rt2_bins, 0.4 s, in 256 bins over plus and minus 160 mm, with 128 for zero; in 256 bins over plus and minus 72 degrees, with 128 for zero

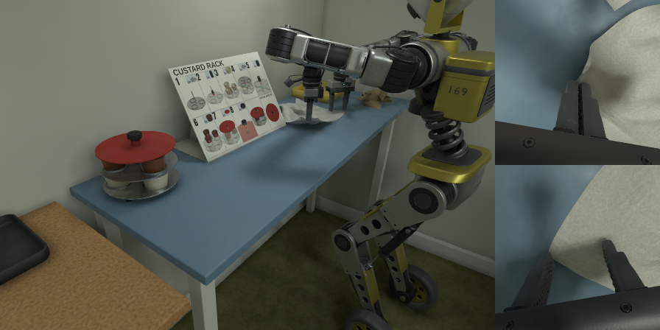R 426 -124 23, 0 0 -100, 43 90 0, 54. L 390 119 47, -1 0 -100, 65 -76 0, 2. Base. Camera -344 1077 463, 66 -59 -46, -66 -75 0

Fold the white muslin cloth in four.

0 128 127 122 128 128 128 129 128 128 128 128 128 128 255 128 128 128
